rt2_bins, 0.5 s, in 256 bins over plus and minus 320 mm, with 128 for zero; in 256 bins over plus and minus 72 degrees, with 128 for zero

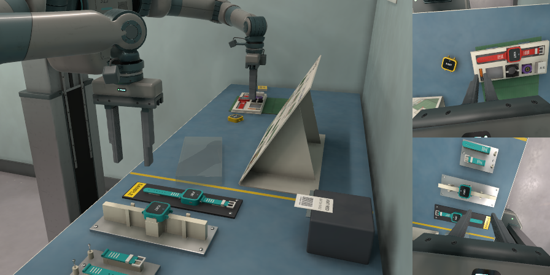R 392 -410 136, -1 0 -100, -100 -8 1, 57. L 481 365 69, 0 0 -100, -8 100 0, 15. Base. Camera 769 -1043 472, -30 88 -38, 95 32 -1

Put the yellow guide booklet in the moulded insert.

0 128 128 128 128 128 128 141 127 143 141 128 121 153 124 128 128 128
